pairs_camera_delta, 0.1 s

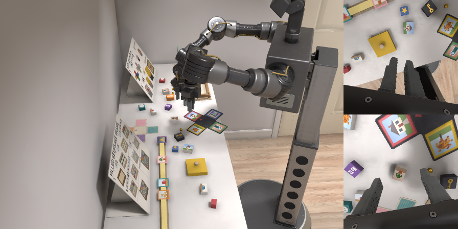R 56 -81 2060, 2 80 60, 57 48 -66, 64. L 91 -31 1711, 2 80 60, 51 -53 68, 13. Base. Camera 1321, -2 -80 -60

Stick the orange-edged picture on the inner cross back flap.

R: position x=-1 y=+1 z=-1 rotation rx=+0.1 ry=+0.0 rz=+0.0 | L: position x=+0 y=+1 z=-1 | base forward=+17 left=+1 turn_left=+5.3
